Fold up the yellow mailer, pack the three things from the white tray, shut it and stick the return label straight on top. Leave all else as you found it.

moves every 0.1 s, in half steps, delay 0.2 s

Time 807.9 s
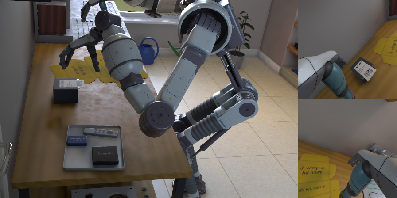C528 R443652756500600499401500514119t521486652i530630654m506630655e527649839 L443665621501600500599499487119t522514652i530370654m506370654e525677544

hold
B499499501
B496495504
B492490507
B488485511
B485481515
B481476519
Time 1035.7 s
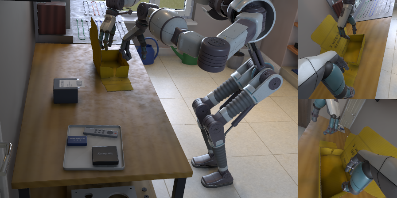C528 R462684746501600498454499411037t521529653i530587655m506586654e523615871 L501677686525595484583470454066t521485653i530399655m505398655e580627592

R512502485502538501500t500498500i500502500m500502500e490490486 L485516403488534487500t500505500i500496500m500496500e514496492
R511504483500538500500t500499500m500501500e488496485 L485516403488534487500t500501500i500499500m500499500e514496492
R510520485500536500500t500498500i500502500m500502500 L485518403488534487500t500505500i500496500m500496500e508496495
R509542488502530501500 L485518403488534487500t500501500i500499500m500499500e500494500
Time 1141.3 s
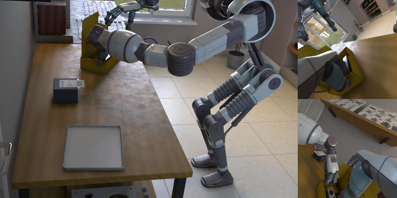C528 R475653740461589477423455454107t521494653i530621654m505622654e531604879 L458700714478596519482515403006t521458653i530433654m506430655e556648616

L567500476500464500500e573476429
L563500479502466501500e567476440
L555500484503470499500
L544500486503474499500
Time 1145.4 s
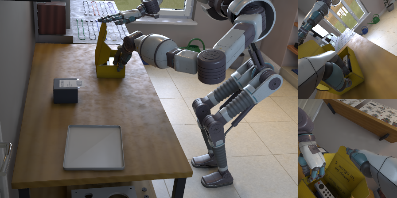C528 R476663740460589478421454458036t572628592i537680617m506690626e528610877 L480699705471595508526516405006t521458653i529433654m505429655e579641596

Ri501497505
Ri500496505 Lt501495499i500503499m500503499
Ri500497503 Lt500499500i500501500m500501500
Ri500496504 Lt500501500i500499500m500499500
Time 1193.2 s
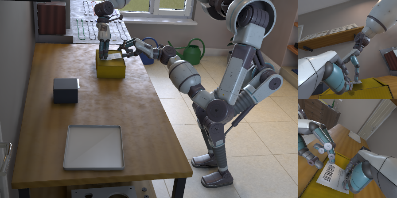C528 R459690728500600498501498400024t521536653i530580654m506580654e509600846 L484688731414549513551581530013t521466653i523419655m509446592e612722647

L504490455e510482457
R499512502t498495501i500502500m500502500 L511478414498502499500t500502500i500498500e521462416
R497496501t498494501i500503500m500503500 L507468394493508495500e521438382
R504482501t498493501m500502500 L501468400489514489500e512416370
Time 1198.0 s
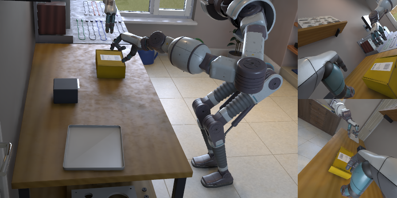C528 R461668781500600496502496400063t521516653i530600655m505600654e537597885 L480669677449582525574557464040t521483653i521401655m509446593e615640581

hold
hold
hold
hold
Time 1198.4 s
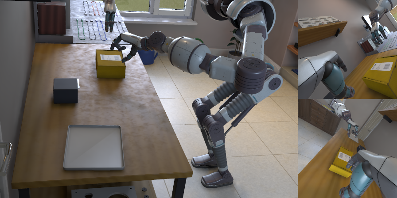C528 R461667782500600497502497400073t522511653i530605655m505605654e537597884 L480669677449582525574557464040t521483653i521401655m509446593e615640581

R502500501
hold
hold
hold
hold
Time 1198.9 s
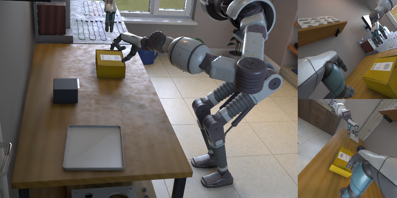C528 R462667782500600497502497400073t522511653i530605655m505605654e537597885 L480669677449582525574557464040t521483653i521401655m509446593e615640581

hold
hold
hold
hold
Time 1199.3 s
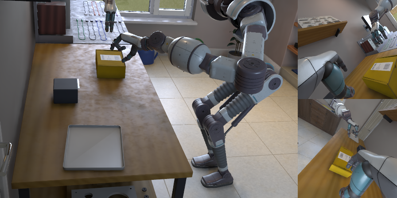C528 R462667782500600497502497400073t522511653i530605655m505605654e537597885 L480669677449582525574557464040t521483653i521401655m509446593e615640581

hold
hold
hold
hold
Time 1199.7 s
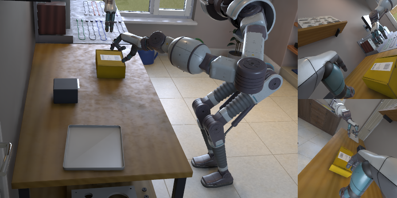C528 R462667782500600497502497400073t522511653i530605655m505605654e537597885 L480669677449582525574557464040t521483653i521401655m509446593e615640581

done
